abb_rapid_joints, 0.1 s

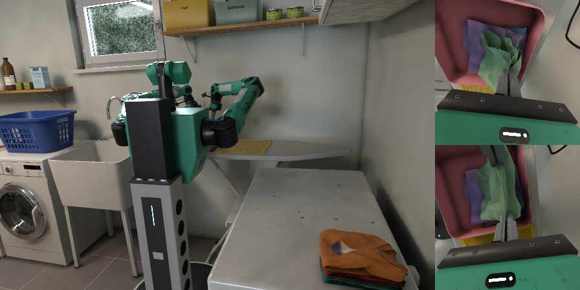R joints 114 12 -112 67 -56 69 -43, 718 9 200, 11 28 -95, 99 -1 11, 2. L joints 105 28 -95 73 108 -82 -46, 720 121 197, 10 -25 -96, 99 0 10, 2. Torso joints 555. Base. Camera -1142 -583 551, 92 28 -26, 28 -96 -6
T_ROB_R: MoveAbsJ [114.3,12.2,-111.7,66.6,-55.6,69.1,-42.9], vmax, fine, tool0;
T_ROB_R: g_MoveTo 2.2;
T_ROB_L: MoveAbsJ [105.1,27.9,-94.8,73.0,108.1,-81.6,-45.7], vmax, fine, tool0;
T_ROB_L: g_MoveTo 2.3;
Set_torso [555.4];
Set_base [0.0,0.0,0.0];

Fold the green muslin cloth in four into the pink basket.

T_ROB_R: MoveAbsJ [117.8,13.9,-112.7,71.8,-59.2,64.1,-40.2], vmax, fine, tool0;
T_ROB_R: g_MoveTo 5.0;
T_ROB_L: MoveAbsJ [107.1,30.0,-94.5,77.9,104.2,-78.0,-43.5], vmax, fine, tool0;
T_ROB_L: g_MoveTo 2.1;
